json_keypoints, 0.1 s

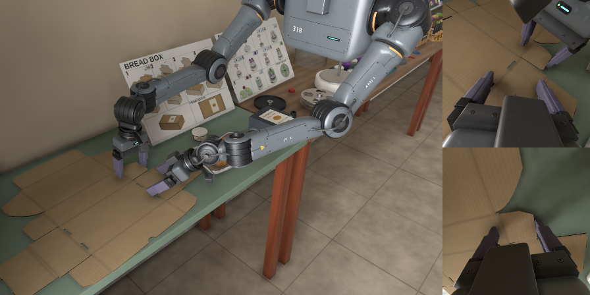R 669 -246 819, 6 -9 -99, -100 -4 -6, 80. L 649 -137 821, 47 -64 -61, -81 -59 0, 94. Camera 1133 603 1520, -59 -58 -56, -70 71 1
{"right": {"points": [662.1, -235.7, 938.4, 719.4, -244.4, 821.9, 619.2, -248.6, 816.3]}, "left": {"points": [592.6, -60.2, 894.4, 602.9, -170.4, 821.0, 694.9, -103.0, 821.2]}}

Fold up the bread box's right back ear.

{"right": {"points": [666.3, -234.3, 955.2, 724.4, -242.8, 839.3, 625.2, -246.7, 832.6]}, "left": {"points": [591.0, -58.9, 886.6, 600.1, -168.0, 811.3, 692.1, -100.6, 811.2]}}
